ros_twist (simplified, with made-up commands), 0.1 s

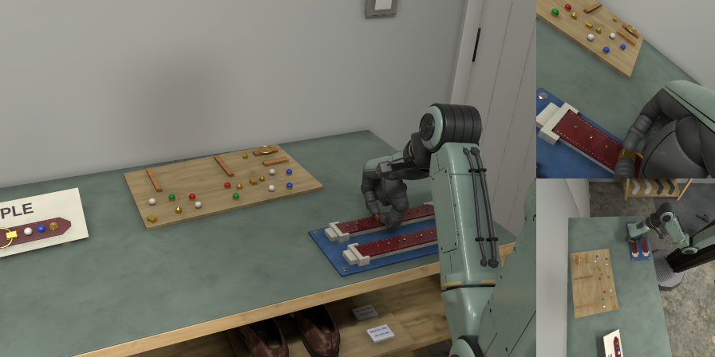R 477 -241 870, 0 0 -100, 93 -36 0, 1, tips 22 41 128, 24 69 131, 8 52 85, -13 49 75. Base. Camera -10 431 1393, 68 -56 -48, -64 -77 -1

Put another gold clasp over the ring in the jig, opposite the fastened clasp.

twist: {linear: {x: 0.000, y: 0.000, z: 0.000}, angular: {x: 0.00, y: 0.00, z: 0.00}}
gripper: {position: 0.000}
thumb: {thumb_x: 0.000, thumb_y: 0.000, thumb_z: 0.000}
index: {index_x: 0.000, index_y: 0.000, index_z: 0.000}
middle: {middle_x: 0.000, middle_y: 0.000, middle_z: 0.000}
ring: {ring_x: 0.000, ring_y: 0.000, ring_z: 0.000}
cmd_vel: {linear: {x: 0.000, y: 0.000}, angular: {z: 0.00}}
